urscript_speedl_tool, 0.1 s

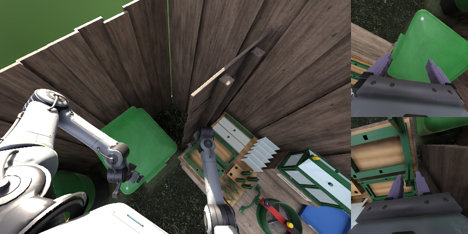R 157 885 200, 0 100 -1, -68 1 73, 34. L -226 784 8, 0 100 0, -88 0 48, 94. Base. Camera 1019, 0 92 40, 100 0 0

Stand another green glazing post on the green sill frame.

speedl(in_tool([-0.001, 0.001, -0.082, 0.00, 0.00, 0.00]), a=5) # right
rq_move(162) # right
speedl(in_tool([0.000, 0.000, 0.000, 0.00, 0.00, 0.00]), a=5) # left
rq_move(0) # left
set_base([0.000, 0.000, 0.00])
